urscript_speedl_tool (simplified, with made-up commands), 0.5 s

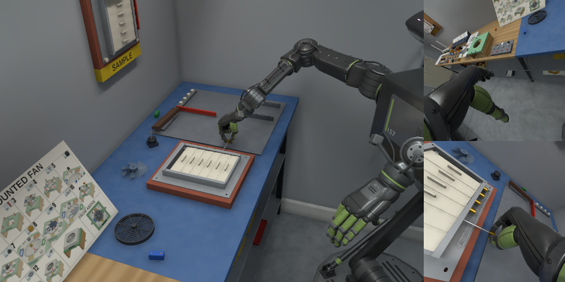R 37 888 1312, 1 100 -5, -90 3 43, 0, tips 14 36 124, 16 57 125, 7 43 66, -10 40 58, -21 38 54. L 303 684 638, 0 100 0, 95 0 31, 96, tips 15 12 123, 21 -106 124, 4 -106 125, -13 -107 122, -28 -104 102. Base. Camera 1744, -2 56 83, 100 3 0

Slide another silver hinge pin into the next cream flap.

right: speedl(in_tool([0.114, -0.008, 0.004, 0.00, 0.00, 0.00]), a=5)
right: rq_move(254)
right: set_thumb([0.000, 0.000, 0.000])
right: set_index([0.000, 0.000, 0.000])
right: set_middle([0.000, 0.000, 0.000])
right: set_ring([0.000, 0.000, 0.000])
right: set_little([0.000, 0.000, 0.000])
left: speedl(in_tool([-0.001, 0.000, 0.000, 0.00, 0.00, 0.00]), a=5)
left: rq_move(0)
left: set_thumb([0.000, 0.000, 0.000])
left: set_index([0.000, 0.000, 0.000])
left: set_middle([0.000, 0.000, 0.000])
left: set_ring([0.000, 0.000, 0.000])
left: set_little([0.000, 0.000, 0.000])
set_base([0.000, 0.000, 0.000])
